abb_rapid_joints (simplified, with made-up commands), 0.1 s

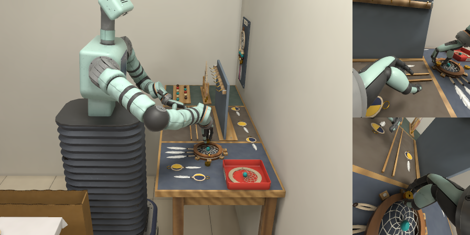R joints 57 55 -68 99 86 -47 5, 483 -129 35, 0 -1 -100, 48 87 -1, 17, tips 13 25 104, 20 55 105, 6 56 105. L joints 21 36 -56 132 13 -74 130, 366 15 79, 18 -72 -67, -97 -25 0, 20, tips 13 -17 105, 13 -62 105, 5 -36 62. Torso joints 266. Base. Camera 344 -1509 798, 0 91 -42, 100 0 0
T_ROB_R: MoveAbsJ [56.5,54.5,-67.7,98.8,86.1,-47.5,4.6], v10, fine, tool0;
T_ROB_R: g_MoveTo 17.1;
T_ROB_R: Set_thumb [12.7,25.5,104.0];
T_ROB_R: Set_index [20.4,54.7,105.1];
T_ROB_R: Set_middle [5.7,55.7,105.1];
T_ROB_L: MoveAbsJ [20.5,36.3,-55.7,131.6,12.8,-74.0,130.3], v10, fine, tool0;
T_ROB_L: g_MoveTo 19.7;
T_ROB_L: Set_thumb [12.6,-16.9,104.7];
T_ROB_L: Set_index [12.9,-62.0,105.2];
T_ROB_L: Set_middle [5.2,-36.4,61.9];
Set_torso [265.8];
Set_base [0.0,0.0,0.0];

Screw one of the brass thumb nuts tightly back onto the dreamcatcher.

T_ROB_R: MoveAbsJ [47.1,50.7,-58.1,106.9,58.6,-62.2,49.7], v400, fine, tool0;
T_ROB_R: g_MoveTo 2.6;
T_ROB_R: Set_thumb [14.6,42.7,98.2];
T_ROB_R: Set_index [18.9,47.0,102.9];
T_ROB_R: Set_middle [5.0,45.9,101.5];
T_ROB_L: MoveAbsJ [20.5,36.3,-55.7,131.5,12.7,-73.9,130.3], v10, fine, tool0;
T_ROB_L: g_MoveTo 19.9;
T_ROB_L: Set_thumb [12.7,-16.7,104.7];
T_ROB_L: Set_index [12.5,-62.2,105.1];
Set_base [0.1,-0.2,0.0];
